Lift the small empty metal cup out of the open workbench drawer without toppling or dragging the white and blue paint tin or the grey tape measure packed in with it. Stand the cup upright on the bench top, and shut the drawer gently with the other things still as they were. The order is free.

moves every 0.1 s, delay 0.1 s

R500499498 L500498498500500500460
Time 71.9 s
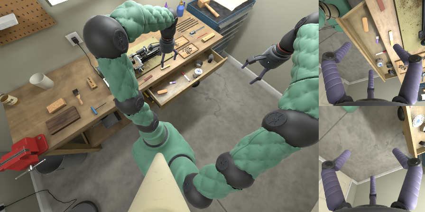C569 R620621339500600500439500579102e582574261 L508640382500600500439500579102e465551310

L504500501501500500460
L510504505501500499460
L521511512502500498500
L532518519503499497460
L542524525505499495463
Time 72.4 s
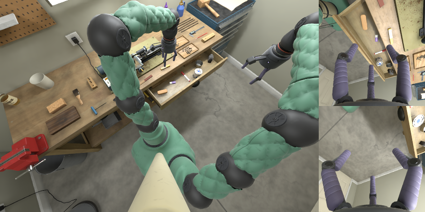C569 R620621339500600500439500579102e582574261 L514643385501600501439500579055e468553315

L549527530507499494500
R499498498 L553529532508499493500
L555531533508499493500
L556532533508499492500
L556532534509498492500
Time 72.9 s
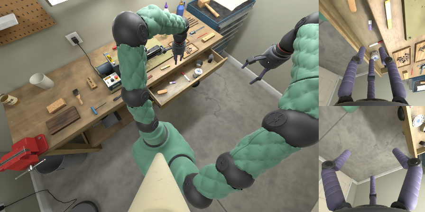C569 R620621339500600500439500579102e582574261 L534656398510599510438498578039e479559329

L556532533509498492500
L556532533509498492500
L556533534509499492500
L555533534509499491500
L555534533509499491500
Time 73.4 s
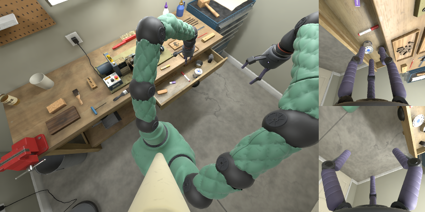C569 R620621339500600500439500579102e582574260 L554668411518596520436496577039e490567339

L554534533509499492500
L554535533509498492500
L553536533509498492500
L552538531509499493500
L550539530508499493500
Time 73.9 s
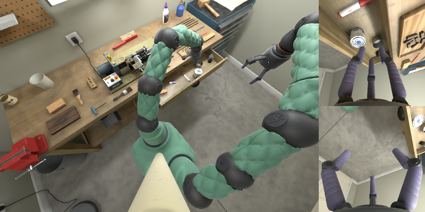C569 R620621339500600500439500579102e581573260 L578685426528591532434495575039e507586351

L544538526507499494500
L537535522505499495500
L526529516
L516523510
L508514505502500499500
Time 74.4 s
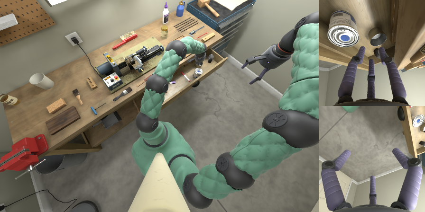C569 R619621338500600500439500579102e581573260 L592699434533587537433494574039e518603357

L503507502
hold
hold
hold
hold
hold
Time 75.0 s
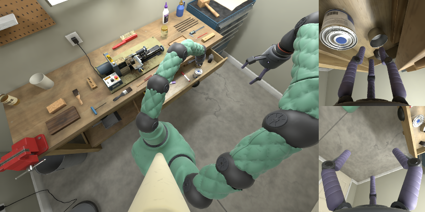C569 R619621338500600500439500579102e581573260 L593701435533587538433494574039e519605357

hold
L499497497
L499496497
hold
L500496498
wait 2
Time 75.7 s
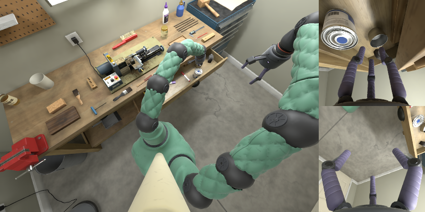C569 R619621338500600500439500579102e581573260 L593701435533587538433494574039e519604357

L505499502
L511502506
L520506512
L527510516
L530515519
L530520518
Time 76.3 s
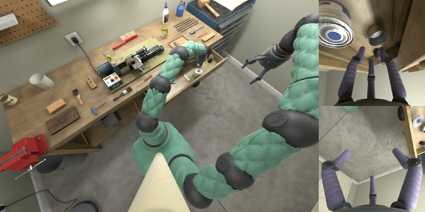C569 R619621339500600500439500579102e581573260 L599703439533587537433494574039e526615358

L523527514
L515533508
L507534503
L502532501
L500524500
